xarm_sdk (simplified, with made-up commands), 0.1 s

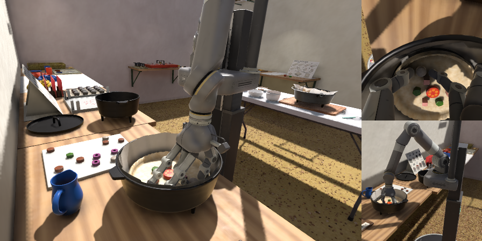R 418 278 71, 3 0 -100, 99 -15 3, 35, tips 0 -31 176, 30 124 158, 0 27 179, -30 124 157. Base. Camera 810 601 439, -66 -66 -35, -72 70 5
arm.set_servo_cartesian([418.1, 277.9, 71.1, 178.3, 0.0, 81.6])
arm.set_gripper_position(197)
arm.move_thumb(0.0, -31.2, 176.0)
arm.move_index(30.3, 123.9, 157.6)
arm.move_middle(0.0, 27.5, 178.6)
arm.move_ring(-30.3, 124.4, 157.3)
base.move(0.0, 0.0, 0.0)

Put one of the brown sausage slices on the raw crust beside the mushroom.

arm.set_servo_cartesian([417.8, 275.8, 89.9, 178.3, 0.0, 81.6])
arm.set_gripper_position(189)
arm.move_thumb(0.0, -29.2, 176.0)
arm.move_index(30.3, 125.0, 156.5)
arm.move_middle(0.0, 27.7, 178.6)
arm.move_ring(-30.3, 124.4, 157.7)
